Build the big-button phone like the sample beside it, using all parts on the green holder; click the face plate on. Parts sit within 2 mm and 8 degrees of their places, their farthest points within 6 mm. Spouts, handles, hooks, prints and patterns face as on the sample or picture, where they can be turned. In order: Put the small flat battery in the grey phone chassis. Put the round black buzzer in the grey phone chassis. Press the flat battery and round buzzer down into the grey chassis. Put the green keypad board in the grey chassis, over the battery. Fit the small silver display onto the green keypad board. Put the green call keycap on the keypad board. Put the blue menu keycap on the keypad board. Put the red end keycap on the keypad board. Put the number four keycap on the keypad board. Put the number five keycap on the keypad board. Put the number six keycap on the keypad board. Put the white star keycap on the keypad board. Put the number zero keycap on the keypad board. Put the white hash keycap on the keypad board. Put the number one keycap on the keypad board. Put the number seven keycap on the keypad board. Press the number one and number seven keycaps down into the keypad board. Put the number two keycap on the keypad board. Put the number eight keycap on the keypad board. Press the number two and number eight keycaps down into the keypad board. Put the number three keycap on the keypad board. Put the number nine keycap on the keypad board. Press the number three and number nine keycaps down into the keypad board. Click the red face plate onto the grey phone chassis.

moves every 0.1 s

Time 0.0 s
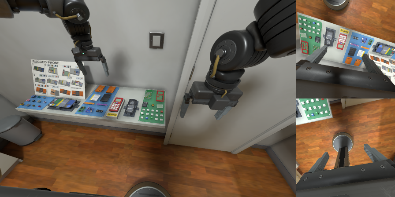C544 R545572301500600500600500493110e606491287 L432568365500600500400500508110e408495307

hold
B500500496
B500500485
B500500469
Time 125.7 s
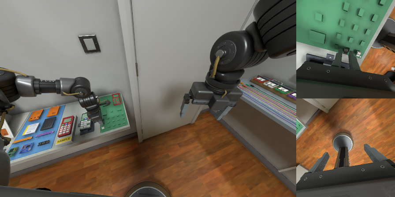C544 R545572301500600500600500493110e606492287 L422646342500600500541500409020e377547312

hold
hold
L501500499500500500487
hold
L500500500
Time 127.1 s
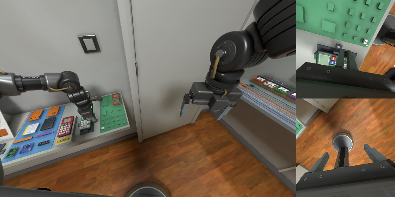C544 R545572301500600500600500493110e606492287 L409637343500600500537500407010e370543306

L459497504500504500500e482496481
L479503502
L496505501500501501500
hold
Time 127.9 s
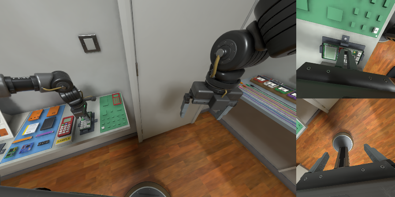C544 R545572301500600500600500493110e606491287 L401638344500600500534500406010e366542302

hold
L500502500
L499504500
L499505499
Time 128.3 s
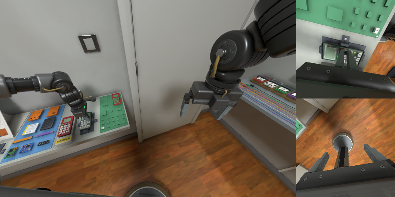C544 R545572301500600500600500493110e606491287 L400639344500600500534500406010e366542302

L499505499
hold
L500502500
hold
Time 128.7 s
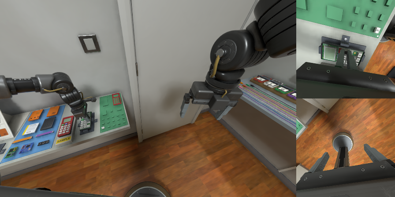C544 R545572301500600500600500493110e606491287 L400640344500600500534500406010e366543302

hold
L500501500
L500500500500500500510
hold
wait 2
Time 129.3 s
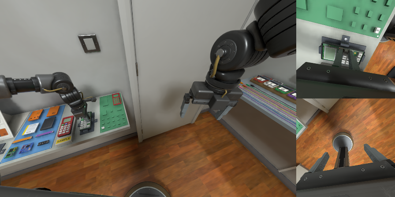C544 R545572301500600500600500493110e606491287 L401639344500600500534500406020e366543302

hold
L500496499
L502493499
L509493496
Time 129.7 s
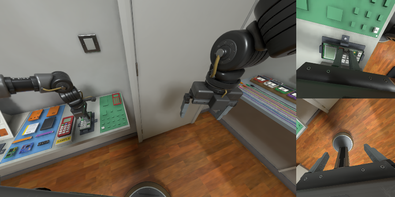C544 R545572301500600500600500493110e606491287 L401638343500600500534500406020e366542301

L518497493
L529501488
L537504484
L541507482
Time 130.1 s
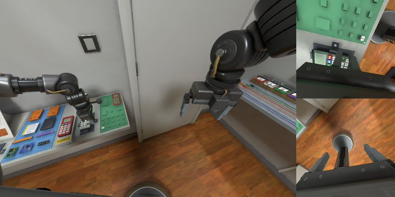C544 R545572301500600500600500493110e606491287 L413639338500600500534500406020e369542305

L541509482
L534509485e519503517
L525509489
L513508494
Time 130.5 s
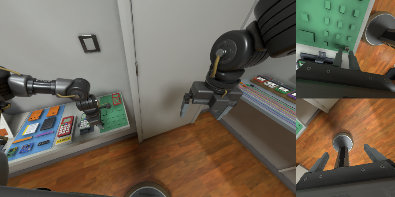C544 R545572301500600500600500493110e606491287 L426642333500600500534500406020e376544311

L505507498
hold
L499501500
hold
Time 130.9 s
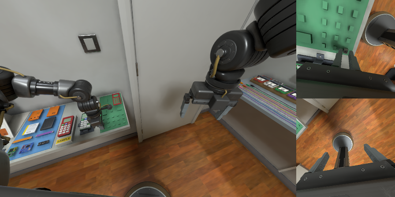C544 R545572301500600500600500493110e606491287 L427644333500600500534500406020e377545312

hold
hold
L500503500
L500506500
hold
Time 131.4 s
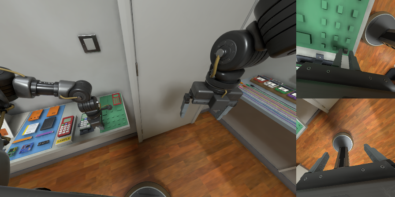C544 R545572301500600500600500493110e606491287 L426645333500600500534500406020e377546312

L500502500
hold
L500500499500500500487
hold
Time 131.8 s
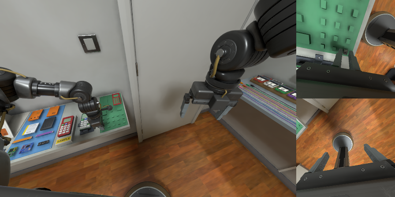C544 R545572301500600500600500493110e606491287 L426645332500600500534500406020e377546312

hold
hold
hold
hold
L500497500
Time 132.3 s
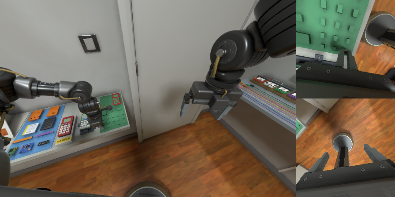C544 R545572301500600500600500493110e606491287 L426645332500600500534500406010e377546312

L500492500
L493487501
L481484503
L468483506
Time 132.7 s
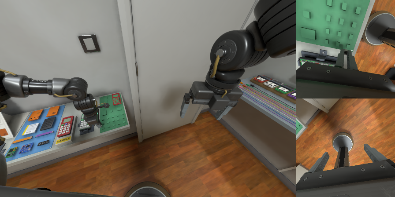C544 R545572301500600500600500493110e606491287 L421640333500600500534500406010e374544310

L458484507
L455489507e475493474
L461495506
L473500505
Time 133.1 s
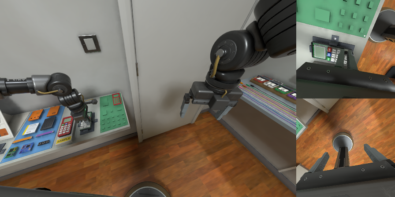C544 R545572301500600500600500493110e606491287 L405636336500600500534500406010e365541300

L488505502
L497506501
hold
hold
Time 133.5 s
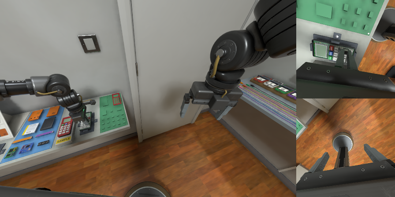C544 R545572301500600500600500493110e606491287 L403638336500600500534500406010e363543298

hold
L501502499
L501504499
L501505500
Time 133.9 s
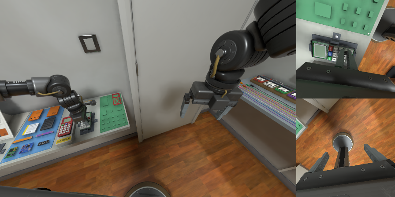C544 R545572301500600500600500493110e606491287 L403639336500600500534500406010e364543299

L501504501
L500503500
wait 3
L500501499
L500500499500500500510
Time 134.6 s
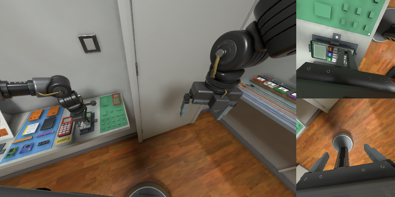C544 R545572301500600500600500493110e606491287 L403640337500600500534500406010e364543299

L500500499500500500509
hold
hold
L500499500
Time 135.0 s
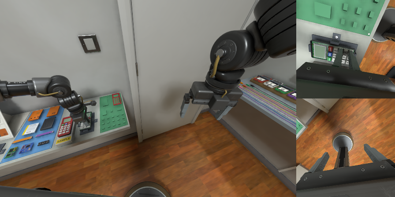C544 R545572301500600500600500493110e606491287 L403640336500600500534500406019e364543299

L500496500
L500493501
L498494507
L495497513
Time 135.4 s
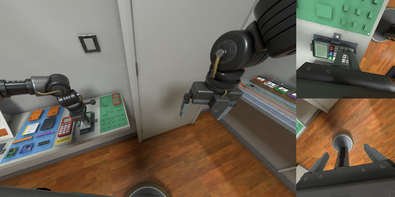C544 R545572301500600500600500493110e606491287 L403638337500600500534500406019e364543299

L496503510
L498508504
L499512501
L499513501
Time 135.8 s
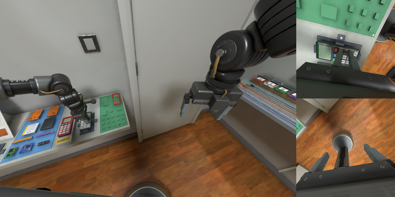C544 R545572301500600500600500493110e606491287 L402640340500600500534500406019e365544300

L499512500
hold
hold
L499512500
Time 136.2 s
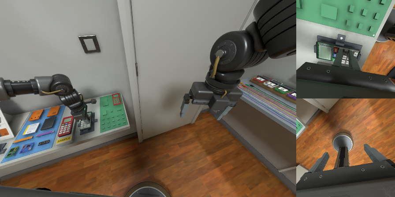C543 R545572301500600500600500493110e606492288 L401640341500600501534501406019e364544301

hold
L500508500
L500501499
L500497499
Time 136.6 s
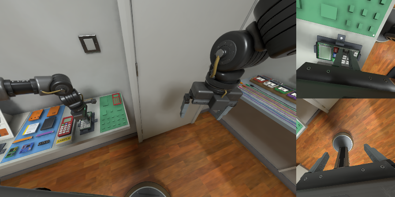C544 R545572301500600500600500493110e606491287 L402640341500600500534500406019e365544301

L501494499
L503494502500498500540
L506495507500493500540
L512498518500484500540e516495516
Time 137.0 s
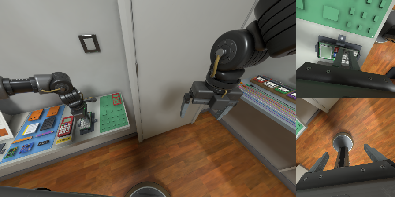C544 R545572301500600500600500493110e606491287 L403638342500600500538500407024e366543301

L519500531500475500540e524498524
L526501541500467500534e533502531
L530503547500461500500
L531503548500458500500
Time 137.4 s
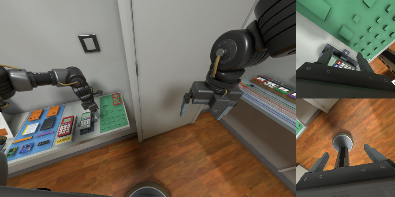C544 R545572301500600500600500493110e606491286 L412638356500600500573500432073e378543313

L532503549500457500500
L532504549501457501500
L532506551501457501500
L530506548501460500500
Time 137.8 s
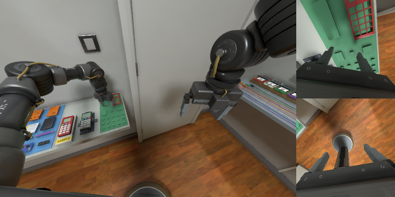C544 R545572301500600500600500493110e606491287 L425640377500600499599500487073e400549326

L528507544500462500500e573517520
L522506535500470501500e571515515
L516504525501479501500e559517508
L508503514501488501500
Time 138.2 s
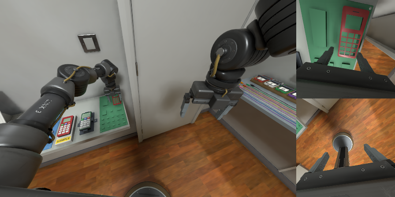C544 R545571301500600500600500493110e606491286 L435642391500600499595500530073e428556332

L503504506501495500500
L499505502
L498503501
hold
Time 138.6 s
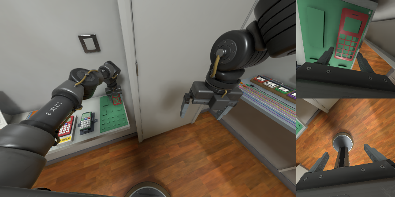C544 R545572301500600500600500493110e606491287 L436644393500600500594500535073e433560332

hold
hold
hold
L500504500
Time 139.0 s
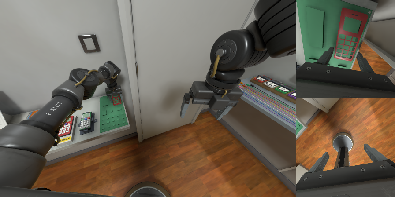C544 R545572301500600500600500493110e606491287 L436644393500600500594500534073e433560332

L500507500
L500507500
hold
hold
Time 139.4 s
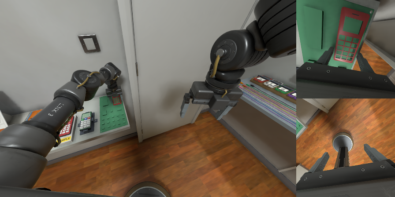C544 R545572301500600500600500493110e606491287 L436646393500600500594500534073e434561332

hold
L500499500500500500484
hold
hold
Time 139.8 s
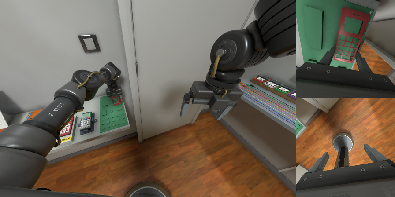C544 R545572301500600500600500493110e606491287 L436646393500600500594500534064e434561332

hold
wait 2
L500497500500500500490
L500492500
L498490497
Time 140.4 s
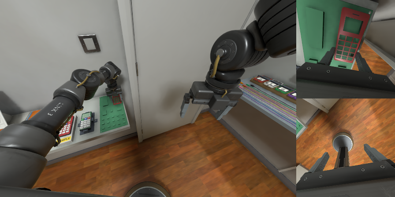C544 R545572301500600500600500493110e606491287 L436644393500600500594500534064e434560332

L495492492
L489494484e454483496
L483494475e439481492
L477493465e431481485
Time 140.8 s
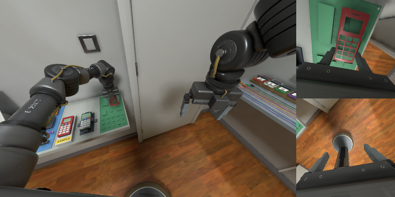C544 R545572301500600500600500493110e606491287 L431642386499600500594501534064e417554331

L473492457e430484479
L471492453e437482475
L470493451e442485472
L470494451
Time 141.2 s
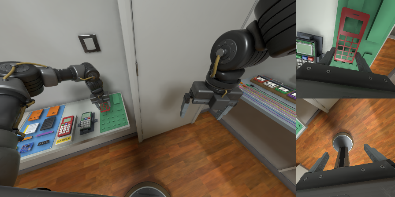C544 R545572301500600500600500493110e606492287 L419638367500600501594500534064e390547321

L470495452
L469497452
L469496453
L471497454
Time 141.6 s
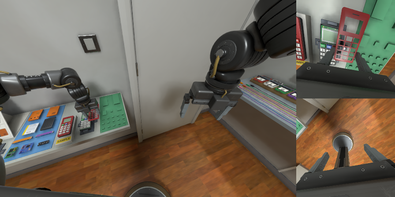C544 R545572301500600500600500493110e606491287 L406637348500600500594500534064e371546307

L475497459
L480499468
L487500479e487498483
L493503489
